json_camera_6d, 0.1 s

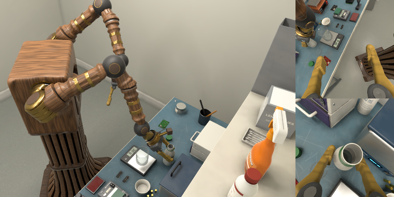R 107 264 1163, 64 63 44, -16 67 -73, 48. L -135 25 1189, -2 100 0, -100 -2 -3, 100. Camera 1910, 4 -73 -68
{"right": {"position": [0.107, 0.264, 1.163], "rotation": [0.753, -0.396, -0.527, -0.160, 0.665, -0.729], "gripper": 0.048}, "left": {"position": [-0.135, 0.025, 1.189], "rotation": [0.032, 0.000, -0.999, -0.999, -0.025, -0.032], "gripper": 0.100}}

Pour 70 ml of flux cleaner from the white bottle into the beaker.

{"right": {"position": [0.108, 0.263, 1.164], "rotation": [0.752, -0.396, -0.526, -0.159, 0.666, -0.729], "gripper": 0.042}, "left": {"position": [-0.135, 0.025, 1.189], "rotation": [0.032, 0.000, -0.999, -0.999, -0.025, -0.032], "gripper": 0.100}}
